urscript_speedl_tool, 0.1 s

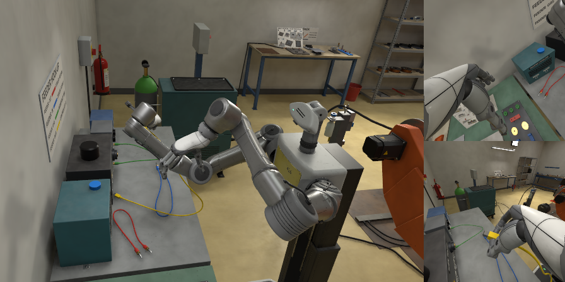R -245 732 1386, -41 84 36, 57 -7 82, 2, tips 18 38 122, 19 64 123, 7 49 67, -11 47 59. L -34 613 900, 0 100 0, 97 0 24, 104, tips 9 10 133, 25 -112 135, 6 -113 135, -11 -113 131. Base. Camera 2019, 5 48 87, 100 -9 0

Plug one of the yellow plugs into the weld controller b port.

speedl(in_tool([0.111, 0.026, -0.186, 0.00, -0.07, -0.08]), a=5) # right
rq_move(255) # right
set_thumb([-0.011, -0.002, 0.002]) # right
set_index([-0.005, 0.011, 0.011]) # right
set_middle([0.000, 0.000, 0.000]) # right
set_ring([0.000, 0.000, 0.000]) # right
speedl(in_tool([0.000, 0.000, 0.000, 0.00, 0.00, 0.00]), a=5) # left
rq_move(0) # left
set_thumb([0.000, 0.000, 0.000]) # left
set_index([0.000, 0.000, 0.000]) # left
set_middle([0.000, 0.000, 0.000]) # left
set_ring([0.000, 0.000, 0.000]) # left
set_base([0.000, 0.000, 0.00])
